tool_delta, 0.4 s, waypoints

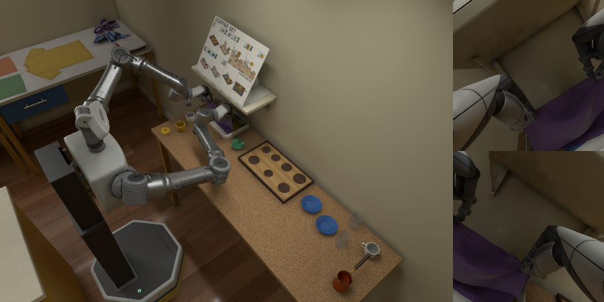R -2 1237 1410, 36 86 37, 68 -51 52, 0, tips 17 40 135, 18 54 135, 7 48 68, -12 47 61. L -115 1229 1540, 46 86 23, -70 51 -50, 0, tips 17 -41 133, 19 -57 134, 7 -49 68, -11 -47 60. Base. Camera 1360, -1 74 68, 100 1 0

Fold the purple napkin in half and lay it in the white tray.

R500493513501501500500t502520493i503484494m500500500r500500500 L497489514500500500500t501489496i501510496m500500500r500500501 B500500500
